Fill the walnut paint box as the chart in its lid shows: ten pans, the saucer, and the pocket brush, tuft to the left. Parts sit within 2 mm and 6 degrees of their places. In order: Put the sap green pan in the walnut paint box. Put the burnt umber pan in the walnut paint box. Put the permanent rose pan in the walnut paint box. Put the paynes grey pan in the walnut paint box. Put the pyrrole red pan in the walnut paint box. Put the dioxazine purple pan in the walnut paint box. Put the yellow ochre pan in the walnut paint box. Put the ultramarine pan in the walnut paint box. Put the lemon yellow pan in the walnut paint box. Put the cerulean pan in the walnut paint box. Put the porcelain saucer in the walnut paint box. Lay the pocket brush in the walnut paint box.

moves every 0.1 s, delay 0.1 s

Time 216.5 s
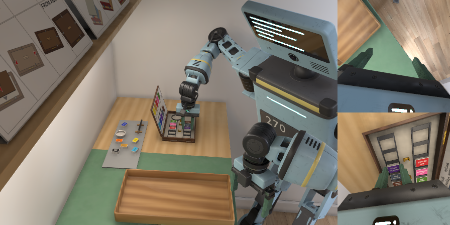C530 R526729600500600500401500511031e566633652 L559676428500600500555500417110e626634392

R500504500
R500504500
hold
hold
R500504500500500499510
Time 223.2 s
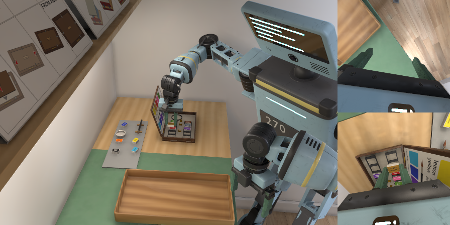C530 R506719592500600500401500510031e553639648 L559676428500600501555500417110e626634392

R501516504
R501512501
R500507500
hold
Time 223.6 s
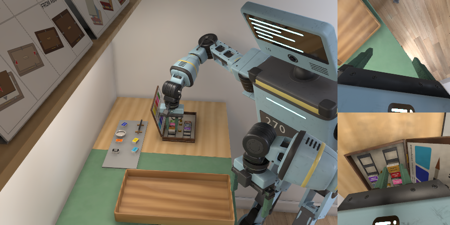C530 R506726595500600500401500510031e552639648 L559676428500600500555500417110e626635392

hold
R500500500
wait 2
R500501500
R500502500
R501504500
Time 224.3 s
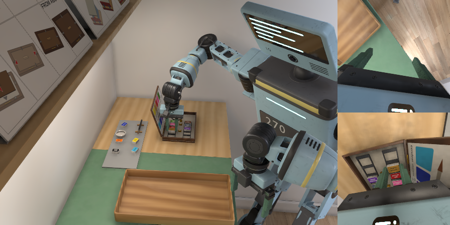C530 R506727595500600500401500510031e552639647 L559676428500600500555500417110e626635392

R501505500
R500505500
R499505500
R500504500
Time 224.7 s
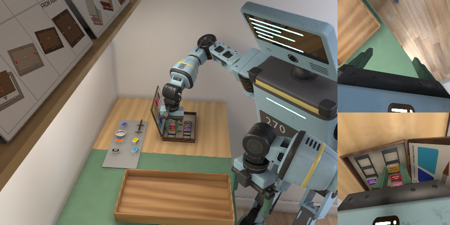C530 R506729595500600500401500511031e551639647 L559676428500600500555500417110e626635392

R500502500
R500502500
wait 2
R500502500500500501510
R500502500500500501506
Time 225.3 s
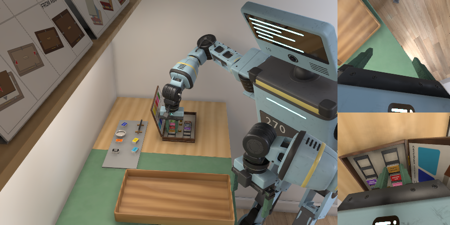C530 R506730595500600500401500511031e551640647 L559676428500600501555500417110e626635392

hold
R500500500500500500500
R500497500500500500497
R500492500500500500490
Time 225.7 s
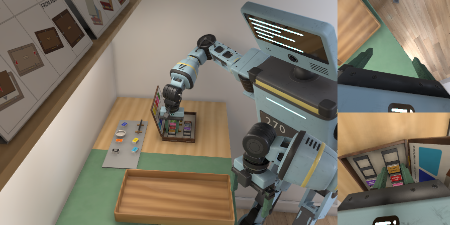C530 R506730595500600500401500511037e551639647 L559676428500600500555500417110e626635392

R499484500
R499474500500498500505
R498462501500495500500
R496452502500491499500e513495506
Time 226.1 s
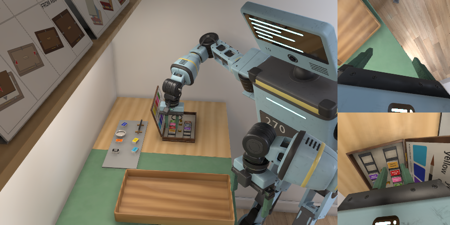C530 R506721595499600500400499508036e554638648 L559676428500600500555500417110e626635392

R493445504500487499500e511499505
R489442506500483499500
R482444507500480499500
R473449508500478499500
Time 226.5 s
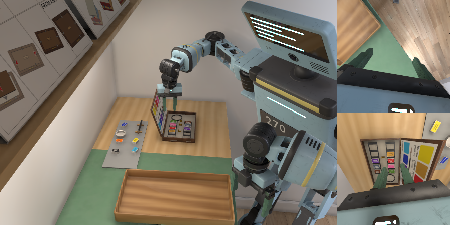C530 R502697597500600500401500487036e559636650 L559676428500600500555500417110e626634392

R462463509500476499500
R450480511500475499500
R444499511500476499500
R442513511500477499500
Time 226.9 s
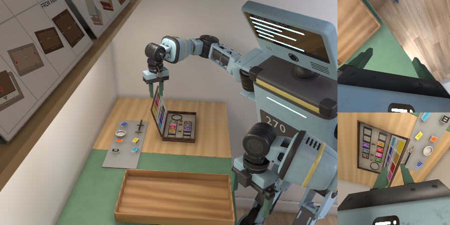C530 R485683602500600500412500453036e550639646 L559676428500600500555500417110e626634392

R445525510500478500500
R450536510500479500500
R454544509501480501500
R458548508501481501500
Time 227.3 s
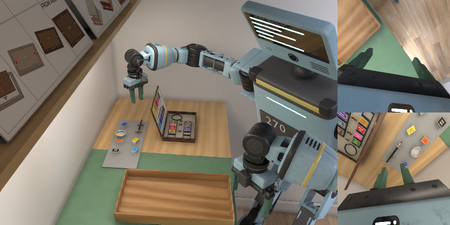C530 R462695607501600499432500427036e535646636 L559676428500600500555500417110e626634392

R464548507501483501500
R471546506500487501500
R481539505501491501500
R489531503501495501500
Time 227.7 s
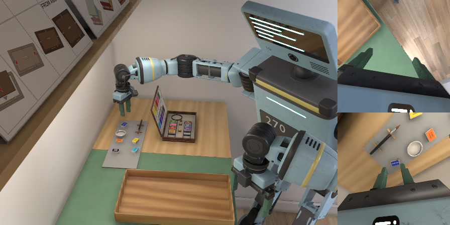C530 R447714609501600499450499414036e524655624 L559676428500600500555500417110e626634392

R495521502501497501500
R498512501
R499506501
hold
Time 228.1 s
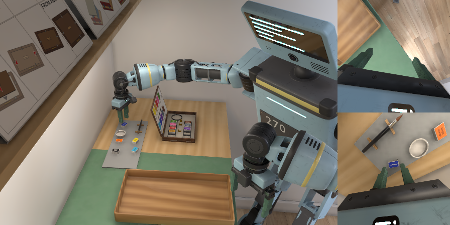C530 R445722610500600500453500412036e522659620 L559676428500600500555500417110e626634392

hold
hold
R500506501500502500506
R500513502500503500500
R500516501
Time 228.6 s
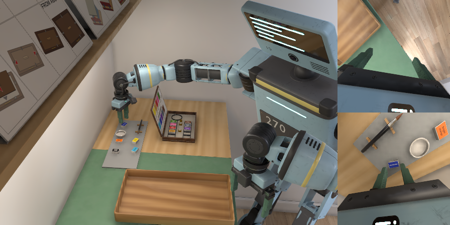C530 R445723610500600500452500412042e522659619 L559676428500600500555500417110e626634392

R500514500
R500510500
R500505500
R500502500
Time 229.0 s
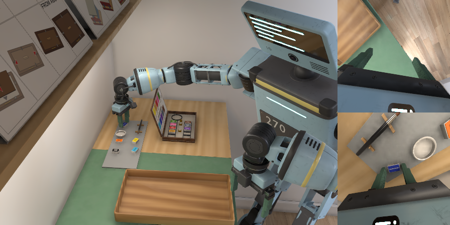C530 R445729610500600500451500413042e521662618 L559676428500600500555500417110e626634392

hold
hold
R500500500500500500460
R500500500500500500460
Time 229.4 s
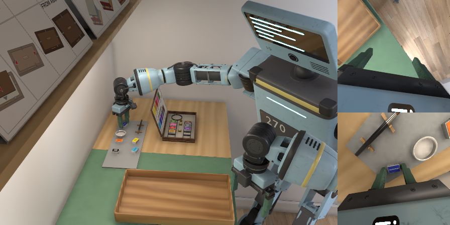C530 R445730610500600500451500413042e521662618 L559676428500600500555500417110e626634392

R500500500500500500462
hold
R500499500
R500495500
R500489500
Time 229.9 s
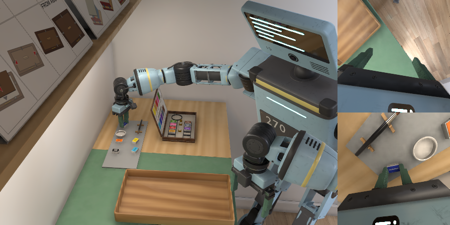C530 R445730610500600500451500413031e521662618 L559676428500600500555500417110e626634392

R502479499500502500500
R506471498500504499500
R514462497500506500500
R521455495500510500500
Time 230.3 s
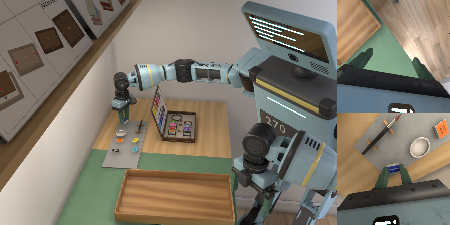C530 R446721610500600500448500414031e523658621 L559676428500600500555500417110e626634392

R529452494499513500500
R534451493499516500500
R539452493500518499500
R541455491500518499500
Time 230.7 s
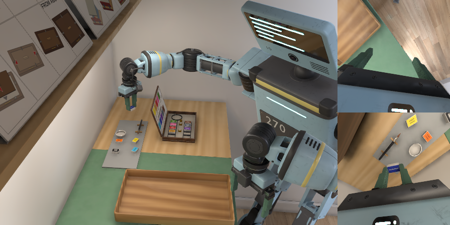C530 R458701608499600500433499425031e532649633 L559676428500600501555500417110e626634392

R545462490500519500500
R549470490500520500500e529485522
R554483489499521499500e531487520
R556498489499522499500e535487520
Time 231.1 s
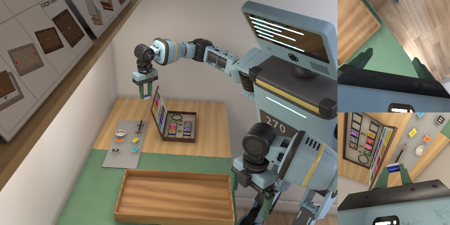C530 R478684604499600501415499447031e544641643 L559676428500600501555500417110e626634392

R554515489500521500500e534488517
R551528489500520500500
R547538490499519499500
R543544491499518500500
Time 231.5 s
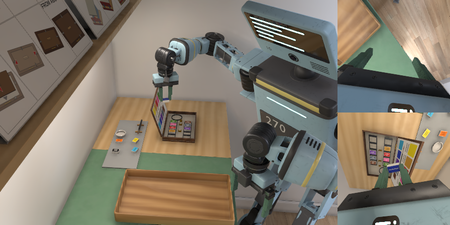C530 R501689598499600501403499476031e559636650 L559676428500600501555500417110e626634392

R540547491500517500500
R536547492500515500500
R528545494499512500500
R520540496499509500500e496504499
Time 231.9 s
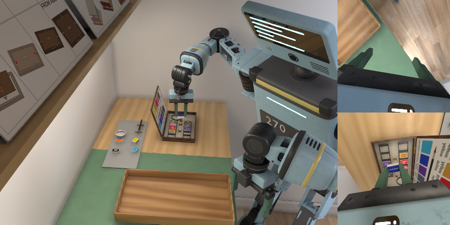C530 R518709594500600501400500501031e565632652 L559676428500600501555500417110e626634392

R513532497500505500500
R507524498500502500500
R503516500500501500500
R500511500
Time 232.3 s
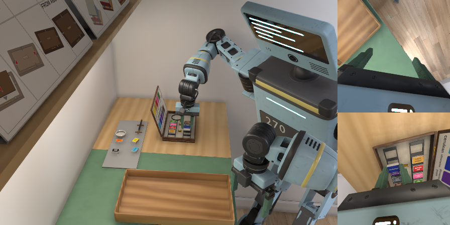C530 R525724593500600500401500511031e562634651 L559676428500600500555500417110e626634392

R500506500
R500503500
hold
hold
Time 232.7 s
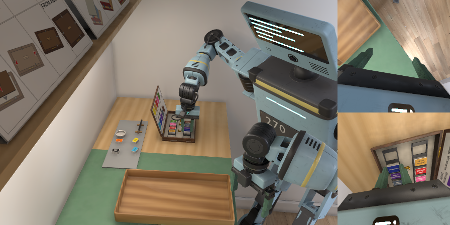C530 R525727593500600500401500511031e560635651 L559676428500600500555500417110e626634392

hold
R500501500
R500503501
R500504501
R500504500
R500505499
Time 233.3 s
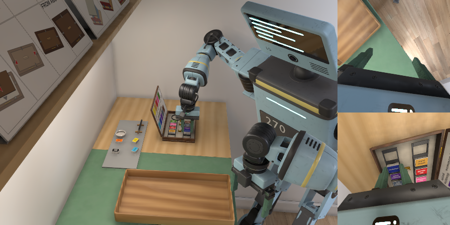C530 R525728593500600500401500511031e560635650 L559676428500600500555500417110e626634392

R500505500
R500504500
hold
hold
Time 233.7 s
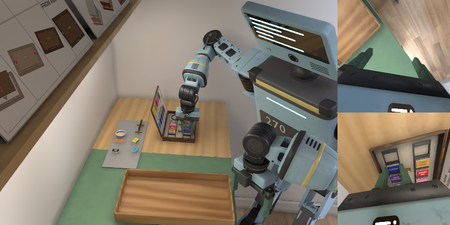C530 R525730593500600500401500511031e559635650 L559676428500600500555500417110e626634392

hold
R500503500500500501510
R500503500500500501506
hold
hold
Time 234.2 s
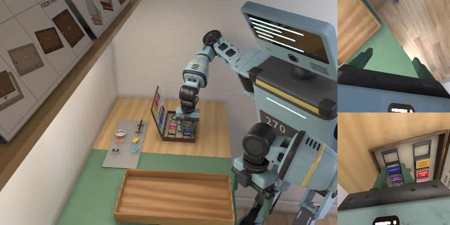C530 R525730593500600499401500511037e559635650 L559676428500600500555500417110e626634392

R500497500501500500497
R500492500
R498484500500499500500
R495475499499497500500
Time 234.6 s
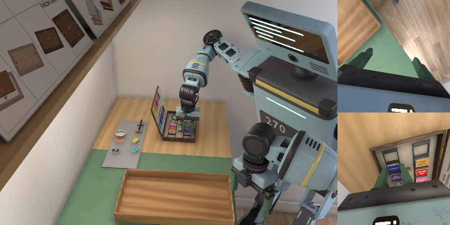C530 R525728593500600500401500511034e559635650 L559676428500600500555500417110e626634392

R489465496500494500500e508498503
R481457494500489499500e503503502
R473453492500484499503
R467452491500480499500
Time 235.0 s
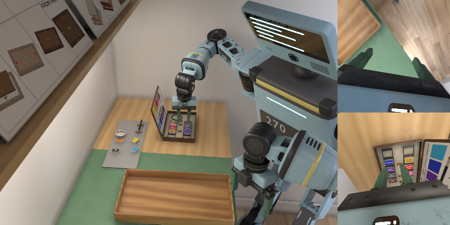C530 R520714592500600500400500501034e563634651 L559676428500600500555500417110e626634392

R463452490500478499500
R459454489500477499500
R455460489500476499500
R451468489499476500500
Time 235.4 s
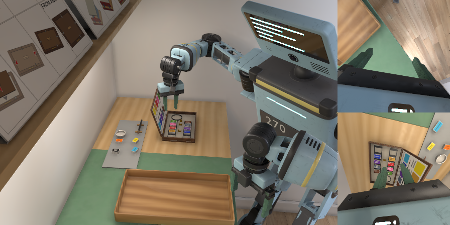C530 R502691588500600500406500465037e553637648 L559676428500600500555500417110e626634392

R446479489500475500500
R443492489500475500500
R445509487500476499500
R452527486501476500500
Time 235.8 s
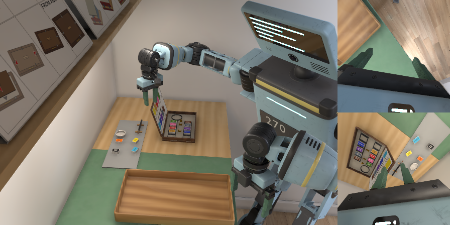C530 R479684583500600499425500434037e536645637 L559676428500600500555500417110e626634392

R463543486501478501500e479514476
R475555487500481501500
R485558489500485501500
R492555492500490501500
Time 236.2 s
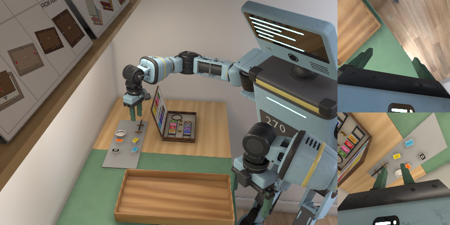C530 R465702577501600500449500414037e525652626 L559676428500600500555500417110e626634392

R496546495500494501500
R499534498500497500500
R500522499500498500500
R500512499
